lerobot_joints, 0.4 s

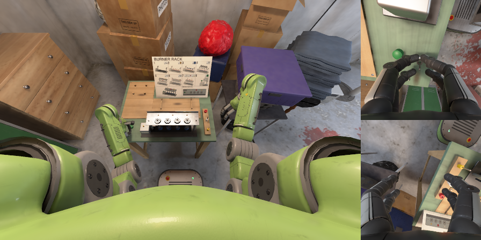R joints 17 -11 68 54 123 143 -4, 489 -326 143, 0 0 -100, -35 94 0, 98, tips 18 -57 147, 18 56 147, -18 56 147, -18 -57 147. L joints 27 -15 36 85 131 133 112, 399 356 38, 1 0 -100, -99 -14 -1, 0, tips 19 5 146, 18 -10 146, -18 -18 146, -18 18 146. Torso joints 768. Base. Head 0 62. Camera 97 0 790, 47 0 -88, 0 -100 0
{"right_j1.pos": 17.5, "right_j2.pos": -11.0, "right_j3.pos": 67.5, "right_j4.pos": 54.2, "right_j5.pos": 123.5, "right_j6.pos": 143.3, "right_j7.pos": -4.3, "right_grip.pos": 77, "right_thumb_x.pos": 18.4, "right_thumb_y.pos": -57.2, "right_thumb_z.pos": 147.1, "right_index_x.pos": 18.4, "right_index_y.pos": 56.4, "right_index_z.pos": 147.2, "right_middle_x.pos": -18.4, "right_middle_y.pos": 56.4, "right_middle_z.pos": 147.1, "right_ring_x.pos": -18.4, "right_ring_y.pos": -57.3, "right_ring_z.pos": 146.7, "left_j1.pos": 26.6, "left_j2.pos": -15.1, "left_j3.pos": 36.0, "left_j4.pos": 84.9, "left_j5.pos": 130.8, "left_j6.pos": 133.4, "left_j7.pos": 112.3, "left_grip.pos": 0, "left_thumb_x.pos": 18.5, "left_thumb_y.pos": 4.8, "left_thumb_z.pos": 145.6, "left_index_x.pos": 18.4, "left_index_y.pos": -10.2, "left_index_z.pos": 145.8, "left_middle_x.pos": -18.4, "left_middle_y.pos": -17.7, "left_middle_z.pos": 146.4, "left_ring_x.pos": -18.4, "left_ring_y.pos": 17.9, "left_ring_z.pos": 146.2, "t1.pos": 768.5, "forward.pos": 0.0, "left.pos": 0.0, "turn_left.pos": 0.0, "pan.pos": -0.1, "tilt.pos": 62.0}

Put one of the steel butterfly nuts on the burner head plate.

{"right_j1.pos": 17.5, "right_j2.pos": -11.0, "right_j3.pos": 67.5, "right_j4.pos": 54.2, "right_j5.pos": 123.5, "right_j6.pos": 143.3, "right_j7.pos": -4.3, "right_grip.pos": 78, "right_thumb_x.pos": 18.4, "right_thumb_y.pos": -57.2, "right_thumb_z.pos": 147.0, "right_index_x.pos": 18.4, "right_index_y.pos": 56.7, "right_index_z.pos": 147.1, "right_middle_x.pos": -18.4, "right_middle_y.pos": 56.7, "right_middle_z.pos": 147.0, "right_ring_x.pos": -18.4, "right_ring_y.pos": -57.6, "right_ring_z.pos": 146.7, "left_j1.pos": 23.0, "left_j2.pos": -22.7, "left_j3.pos": 58.9, "left_j4.pos": 80.7, "left_j5.pos": 110.9, "left_j6.pos": 158.5, "left_j7.pos": 96.0, "left_grip.pos": 0, "left_thumb_x.pos": 18.2, "left_thumb_y.pos": -0.5, "left_thumb_z.pos": 143.3, "left_index_x.pos": 18.4, "left_index_y.pos": -2.5, "left_index_z.pos": 142.6, "left_middle_x.pos": -18.4, "left_middle_y.pos": -18.0, "left_middle_z.pos": 146.4, "left_ring_x.pos": -18.4, "left_ring_y.pos": 18.2, "left_ring_z.pos": 146.3, "t1.pos": 768.5, "forward.pos": -0.2, "left.pos": -0.1, "turn_left.pos": 0.0, "pan.pos": -0.1, "tilt.pos": 62.0}
